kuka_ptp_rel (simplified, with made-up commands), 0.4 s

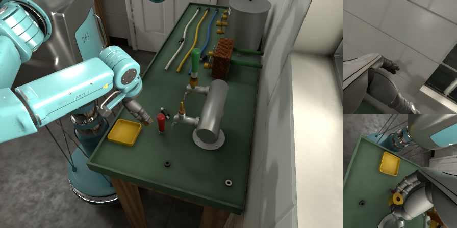R joints 116 83 -115 133 100 -66 -90, 353 -301 197, 49 -11 -86, -54 74 -40, 21, tips 15 29 124, 24 65 125, 7 65 125. L joints 78 7 -28 122 30 -102 108, 486 -4 551, 36 -86 -35, -92 -38 -1, 96, tips 15 12 123, 21 -106 124, 4 -106 125. Torso joints 332. Base. Camera 453 -746 704, -4 68 -74, 100 4 -2

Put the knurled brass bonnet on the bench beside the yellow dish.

R: PTP_REL {A1 -11.83, A2 5.03, A3 -7.09, A4 -5.01, A5 -1.01, A6 21.20, A7 11.78}
R: GRIP(6.4)
L: PTP_REL {A1 -0.01, A2 -0.01, A3 -0.03, A4 -0.05, A5 -0.02, A6 0.04, A7 -0.01}
